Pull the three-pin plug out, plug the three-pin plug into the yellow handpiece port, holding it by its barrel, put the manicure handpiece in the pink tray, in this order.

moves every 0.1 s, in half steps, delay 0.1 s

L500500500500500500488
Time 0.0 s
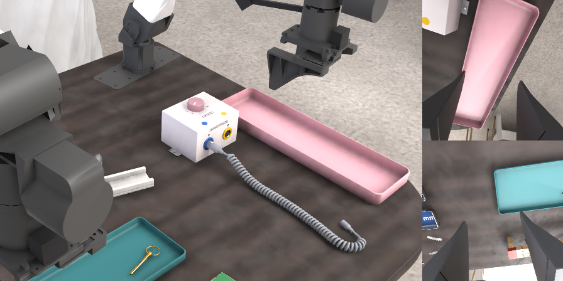C535 R454634371499600502559499581075 L542635489499600500560501580075

L479500483500502498500
L446500456500506498476
L420500434501510496500
L412498424499510496491
L418506427499508496500
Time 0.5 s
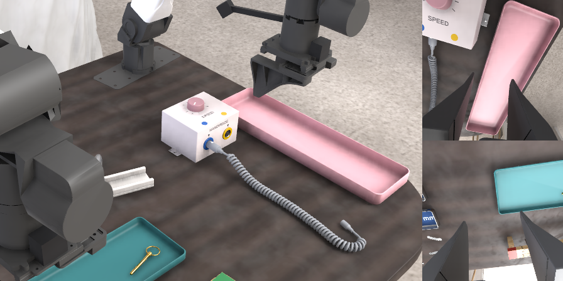C535 R454634371499600502559499581075 L529637478498600501564501577042

L428520437501508496493
L438530446503508497500
L447540454502510498500
L462540467
L481530486504504499500
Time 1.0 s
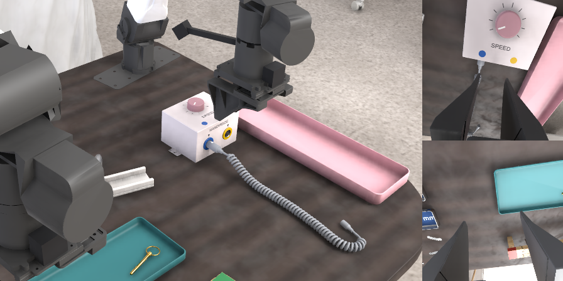C535 R454634371499600502559499581075 L516641466500600500569500572035

hold
hold
L495536493503500503496
L493560486503500505493
L493572484503500505500
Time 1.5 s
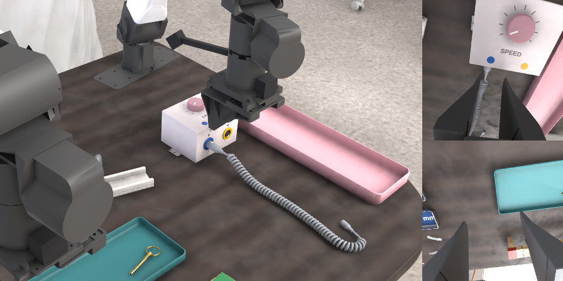C535 R454634371499600502559499581075 L514647463499600501570500571028

L495564485
L494544489498500502500
L493524494496500501500
hold
L492506498498500500497
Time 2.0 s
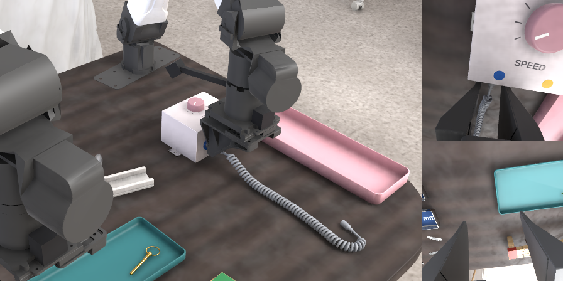C535 R454634371499600502559499581075 L514655462499600500570501571028

L493502496496500499497
L495500497496500499475
hold
hold
hold
hold
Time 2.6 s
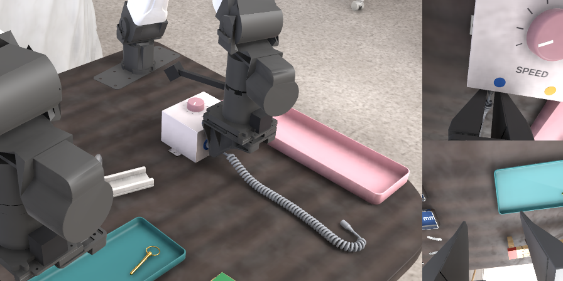C535 R454634371499600502559499581075 L514656462499600500570501571011

hold
L531488460482498488500
L562480430470496479500
L575472408461496473500
L589464392454496467500
L602454377445496461500
L613446365440494456500
L613444365440494456500
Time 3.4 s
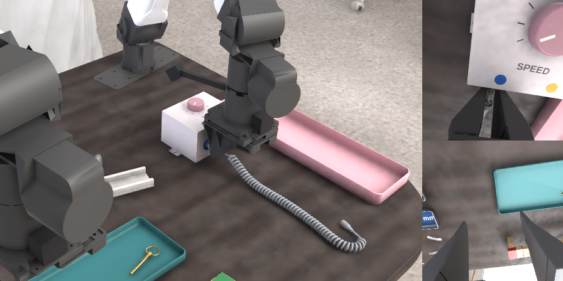C535 R454634371499600502559499581075 L515656461500600500570500571011

L595448383446496464500
L544472448
hold
hold
L502508529509500506500
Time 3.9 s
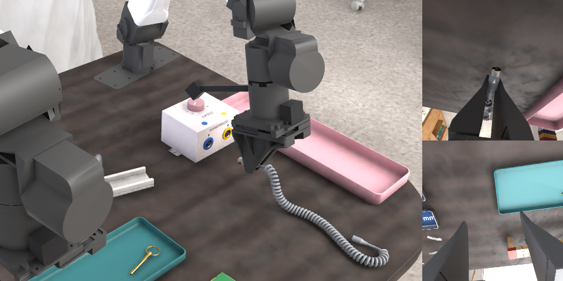C535 R454634371499600502559499581075 L528651445515596476569507572011

L494528564523502517500
L490534586530502523500
L490532584530502521500
L486530581528504520500
L485528577526504520500
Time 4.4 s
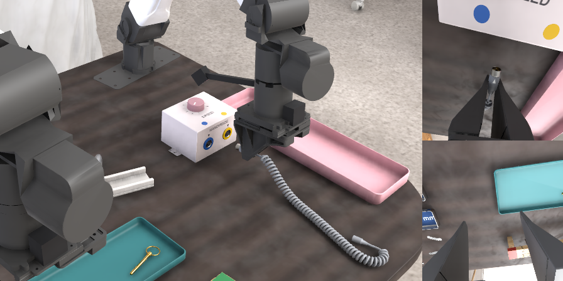C535 R454634371499600502559499581075 L527655461503600494569502572011

L485512550515502514500
L483496521503502505500
L484492509
L485490511
hold
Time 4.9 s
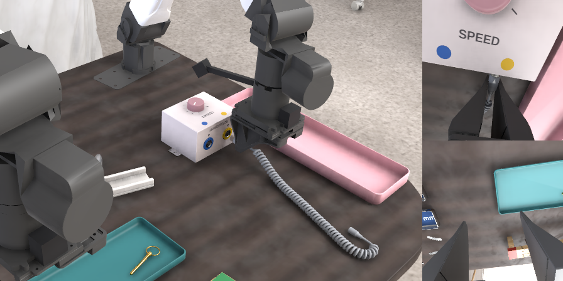C535 R454634371499600502559499581075 L524657467498600500570501571011

hold
hold
hold
L496488501497500497500
L495488505497500495500
